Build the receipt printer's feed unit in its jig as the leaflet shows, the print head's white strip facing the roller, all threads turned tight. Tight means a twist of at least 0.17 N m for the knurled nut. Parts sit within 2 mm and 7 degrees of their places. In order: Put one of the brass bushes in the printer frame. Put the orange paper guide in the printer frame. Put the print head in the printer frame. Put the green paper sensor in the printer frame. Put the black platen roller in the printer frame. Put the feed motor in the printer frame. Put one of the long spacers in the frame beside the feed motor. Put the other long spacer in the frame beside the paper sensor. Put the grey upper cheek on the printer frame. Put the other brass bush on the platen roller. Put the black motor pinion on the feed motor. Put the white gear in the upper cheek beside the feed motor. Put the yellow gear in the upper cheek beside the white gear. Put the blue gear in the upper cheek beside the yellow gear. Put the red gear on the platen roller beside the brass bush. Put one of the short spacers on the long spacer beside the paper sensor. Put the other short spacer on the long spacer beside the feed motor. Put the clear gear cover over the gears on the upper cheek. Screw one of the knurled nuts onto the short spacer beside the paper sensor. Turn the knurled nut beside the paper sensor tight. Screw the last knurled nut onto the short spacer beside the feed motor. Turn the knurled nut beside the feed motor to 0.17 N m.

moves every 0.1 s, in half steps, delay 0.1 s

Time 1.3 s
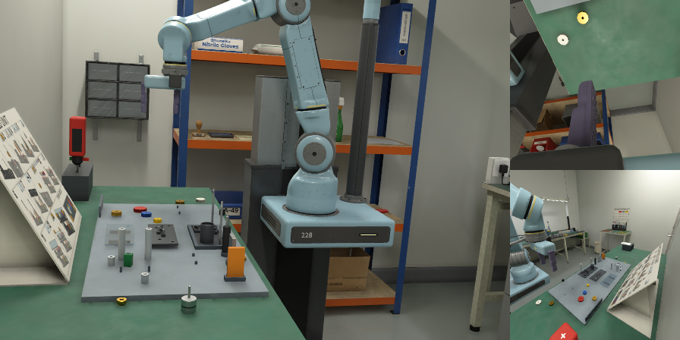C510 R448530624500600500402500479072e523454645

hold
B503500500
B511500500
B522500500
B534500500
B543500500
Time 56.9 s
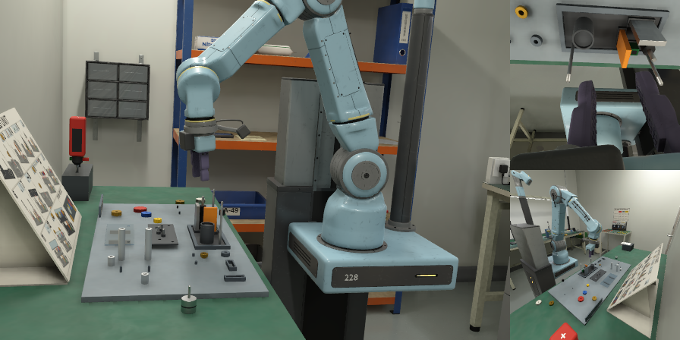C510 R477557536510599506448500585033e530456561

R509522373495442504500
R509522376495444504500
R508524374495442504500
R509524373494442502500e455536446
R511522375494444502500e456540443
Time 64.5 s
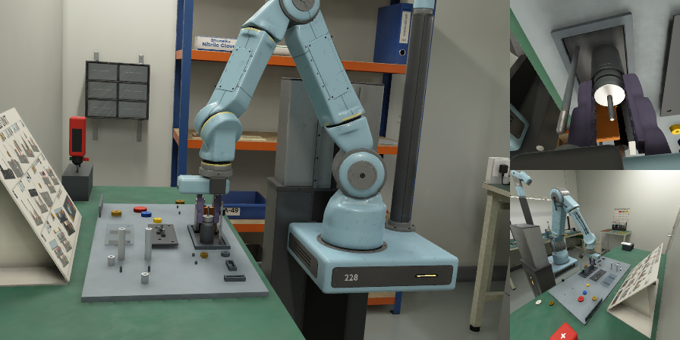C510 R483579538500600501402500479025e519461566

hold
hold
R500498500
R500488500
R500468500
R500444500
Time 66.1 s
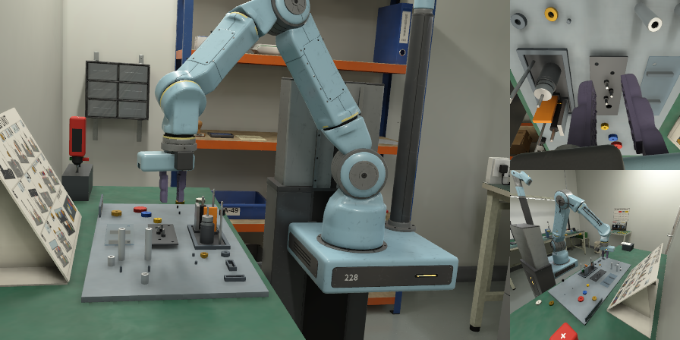C510 R464565517501600501411501455022e511466562

R469542466498488501500
R489538486
hold
R500506500
hold
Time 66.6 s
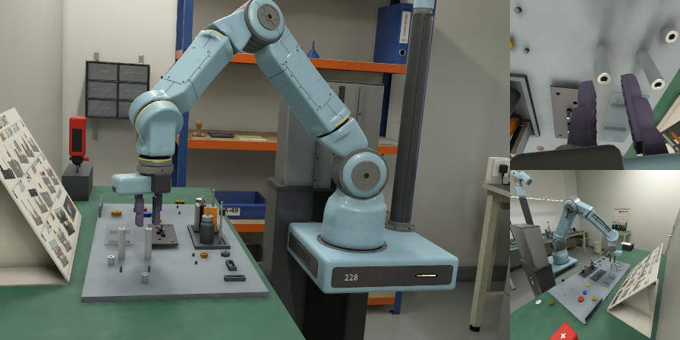C510 R456574509500600500416500446022e499474557

hold
R498512501
R498524501
R500526500
R502516499
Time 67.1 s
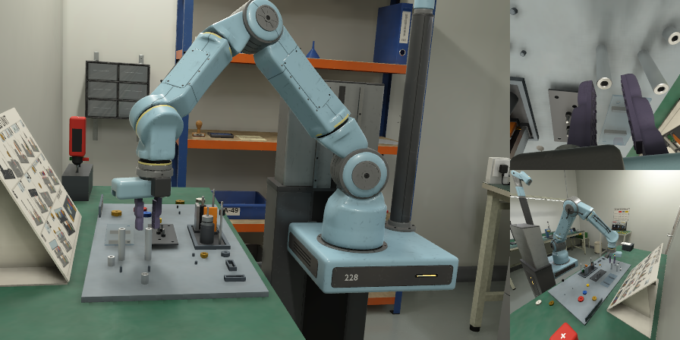C510 R455577509500600500415500447022e498475556

R499510498
R497510500
hold
hold
R500500500500500500485
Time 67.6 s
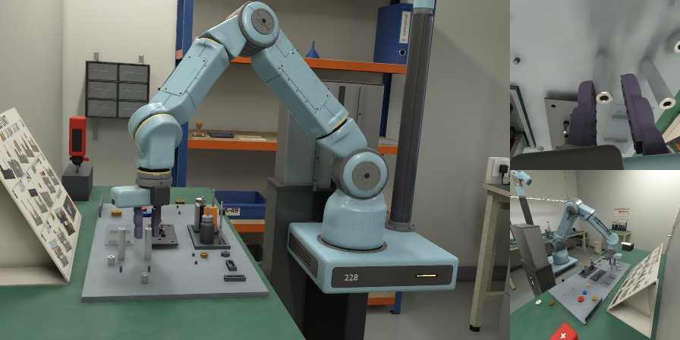C510 R455580509500600500415500447022e497477556

hold
hold
hold
hold
hold
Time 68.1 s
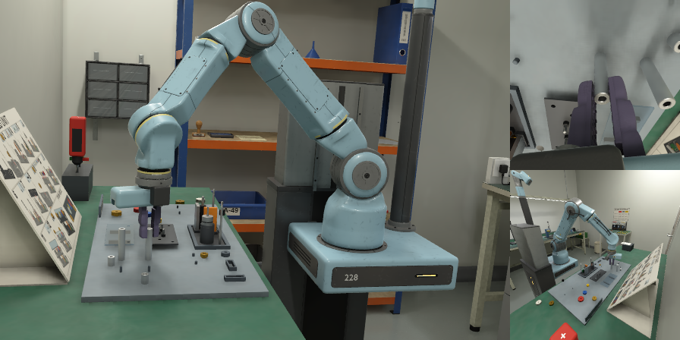C510 R455580509500600500415500447011e497477556

hold
hold
R503476500
R507452505
R528440524
R550442542
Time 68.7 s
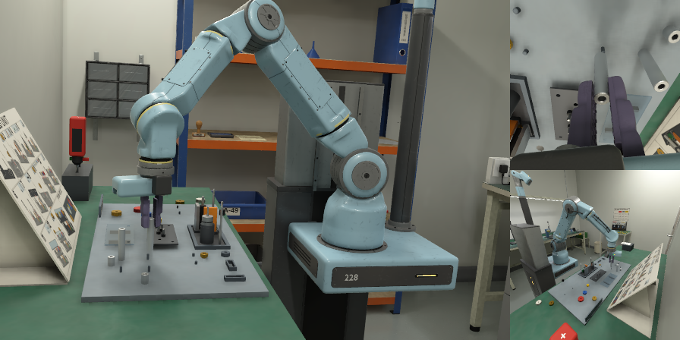C510 R456574510500600500415500447011e499474557

R569440555
R578440563
R582440568
R582442565
R575448560
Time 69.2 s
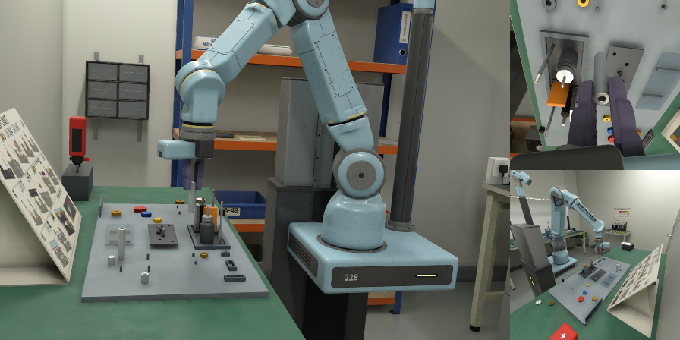C510 R476557525499600500415499447011e523459566

R565460553
R542488535
R524512519
R508516506
R503506503
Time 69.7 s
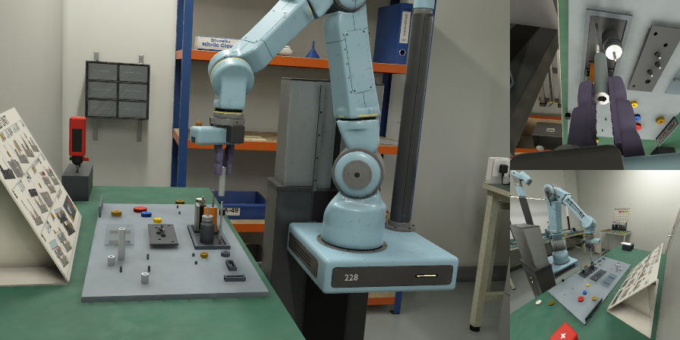C510 R488553535500600500415500447011e545452567

hold
hold
R500500500
R500504500
R500510500
R500512500502500499500
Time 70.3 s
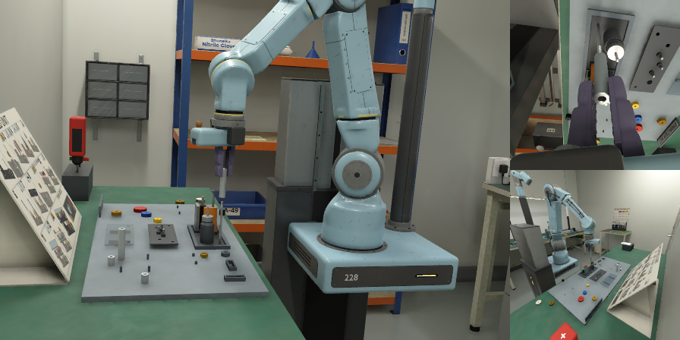C510 R488553535500600500415500447011e544452567

R500510500
R500510500
R502508499
R502510499
R500512500
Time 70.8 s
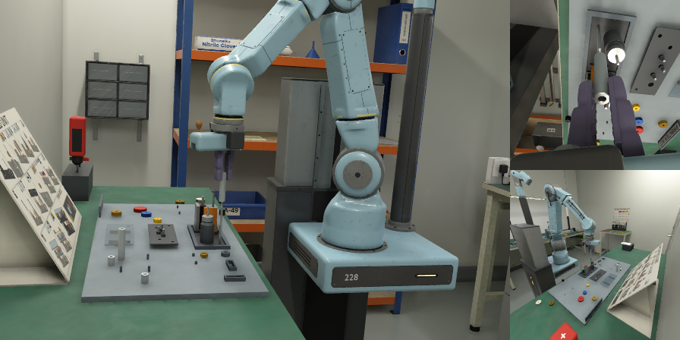C510 R488555535500600501415501447011e542452567

hold
hold
hold
hold
R500510500e489502509
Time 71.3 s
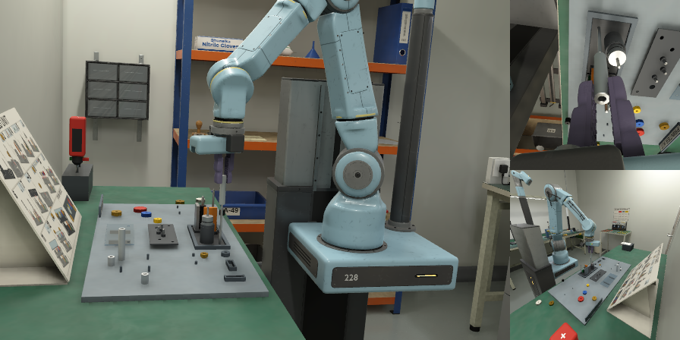C510 R488557535501600501415501447011e541453567

R500522500
R500530500
R502540499
R500558500
R500558500
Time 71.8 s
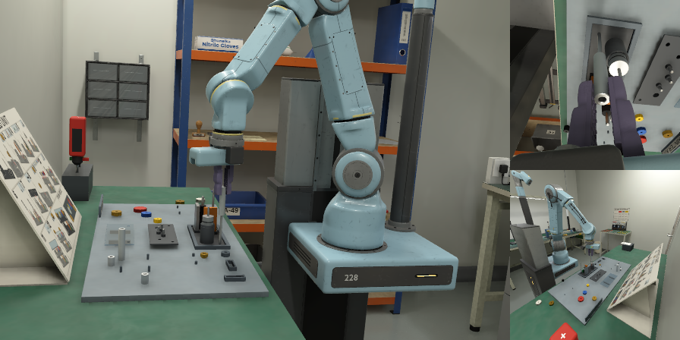C510 R488565535501600501415501447011e535454569

R500556500
R500552500
R500540500
R500524500
R500514500
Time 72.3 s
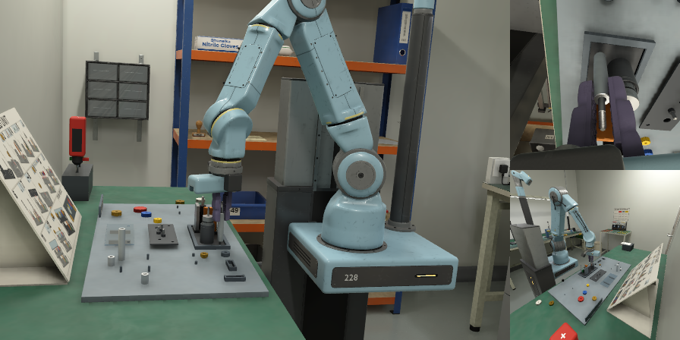C510 R488578535501600501415501447011e522459567

R500510500
hold
hold
R500502500500500500510
R500502500500500500505
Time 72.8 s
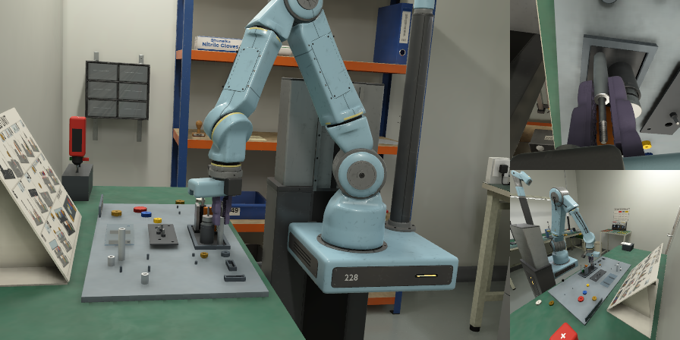C510 R488579535500600501416501447011e520460566

hold
hold
hold
R501498502
R501492502
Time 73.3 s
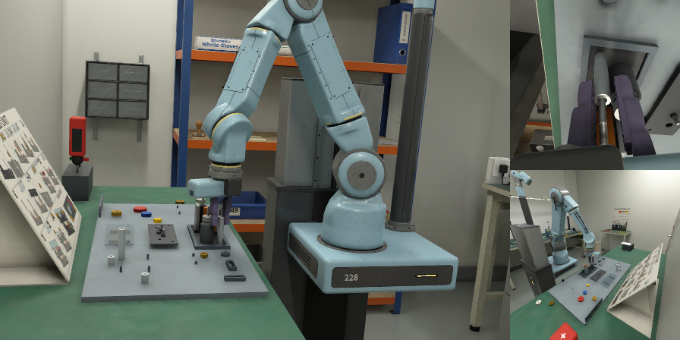C510 R488580535501600501416501446016e520460566

R501472502
R500452500
R500426500
R495412497
R480426485
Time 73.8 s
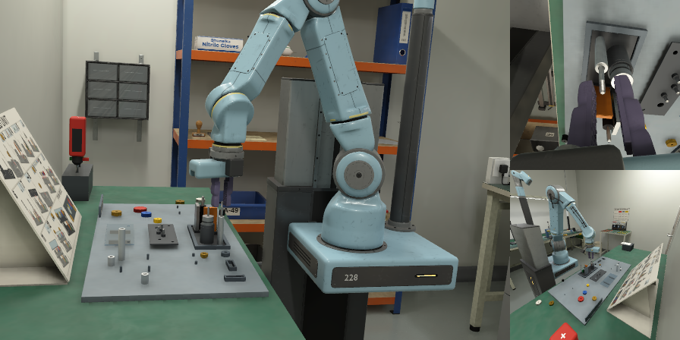C510 R489567535500600501415501447016e530456568

R457454470499500498506
R430488456e433522503
R413510445
R404524437
R404526434
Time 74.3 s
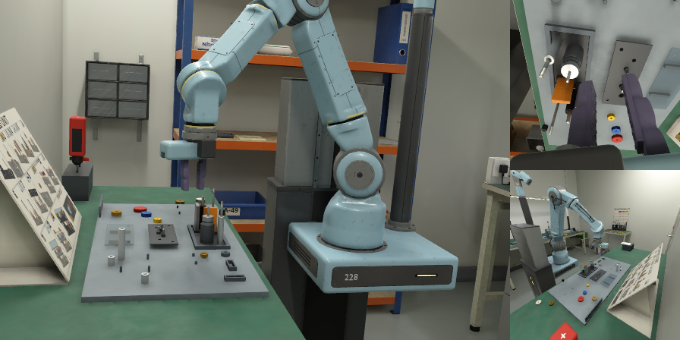C510 R472560525501600500415501447022e524458568

R404526437501500502500
R406526440
R415530443
R429534455
R456540472e453546481
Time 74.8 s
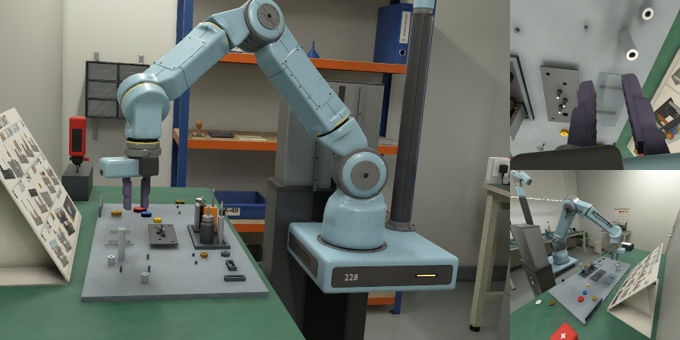C510 R448568509501600501415501447022e500474558

R481540487
R495526497
hold
hold
hold
R500514500
